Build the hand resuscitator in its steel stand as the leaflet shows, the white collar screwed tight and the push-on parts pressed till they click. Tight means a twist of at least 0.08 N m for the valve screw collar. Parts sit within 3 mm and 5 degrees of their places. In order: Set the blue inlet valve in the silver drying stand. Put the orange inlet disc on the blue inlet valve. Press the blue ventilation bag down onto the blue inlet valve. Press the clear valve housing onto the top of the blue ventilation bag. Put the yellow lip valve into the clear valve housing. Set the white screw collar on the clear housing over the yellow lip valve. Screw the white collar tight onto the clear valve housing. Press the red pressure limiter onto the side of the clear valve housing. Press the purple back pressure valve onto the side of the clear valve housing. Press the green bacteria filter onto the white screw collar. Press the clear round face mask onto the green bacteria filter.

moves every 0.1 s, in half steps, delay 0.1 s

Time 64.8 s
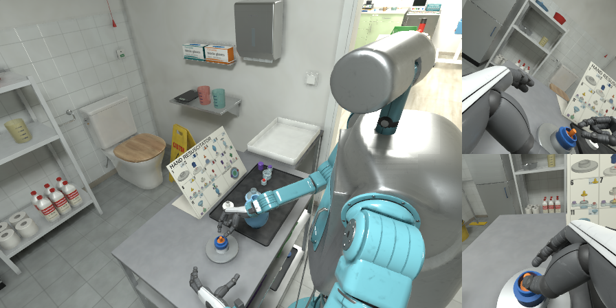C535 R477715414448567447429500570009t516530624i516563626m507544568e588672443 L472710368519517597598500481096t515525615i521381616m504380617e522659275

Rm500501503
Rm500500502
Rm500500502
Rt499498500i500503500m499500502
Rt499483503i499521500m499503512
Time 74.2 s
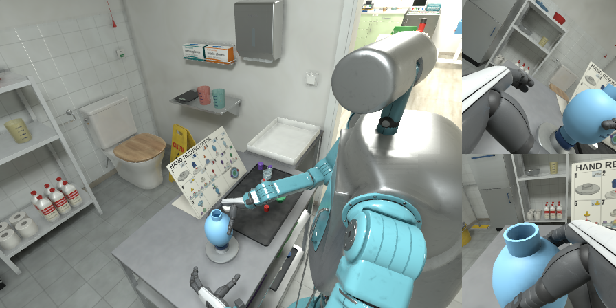C535 R474701412448568448428498569096t520490624i523601626m506602626e585671446 L472710368519517597598500481096t515525615i521381616m504380617e522659275

R498492499
R498488499t499538503m499489500
R497486500
Rt503538503
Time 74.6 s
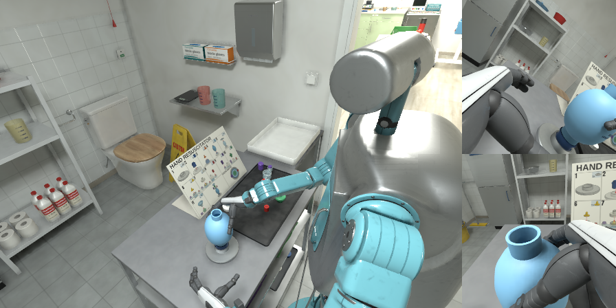C535 R474700411449569448428499570096t516491624i521601626m504602626e584671446 L472710368519517597598500481096t515525615i521381616m504380617e522659275

R500496503
hold
hold
R500506500t503538503
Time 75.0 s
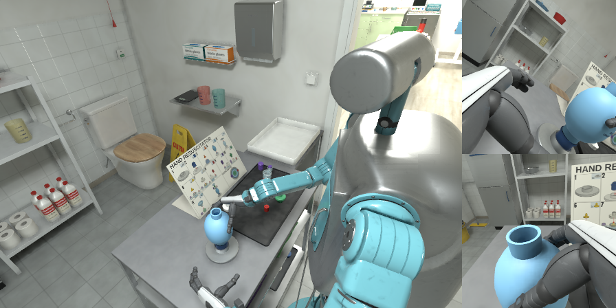C535 R474699412449569448428499570096t517491624i521601626m504602626e584671446 L472710368519517597598500481096t515525615i521381616m504380617e522659275

R500512500t502528504i499482503m500491501
Rt500509502i500494501m500497500
Rt499500500i500501500m500501500
Rt499499500m500501500
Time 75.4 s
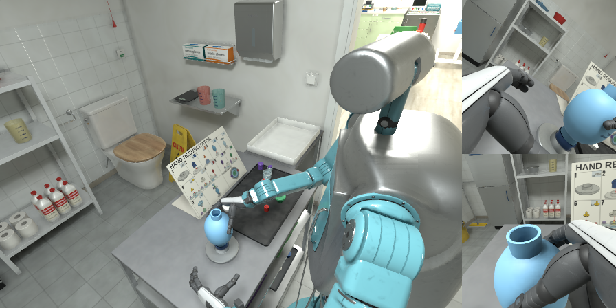C535 R474701412449569448428499570096t517489624i521603625m504603625e584671446 L472710368519517597598500481096t515525615i521381616m504380617e522659275

Rt500499500i500501500m500502500
Rt500499500m500502500
Rt500497498i500504498m500506498
Rt500491494i500512493m500511494
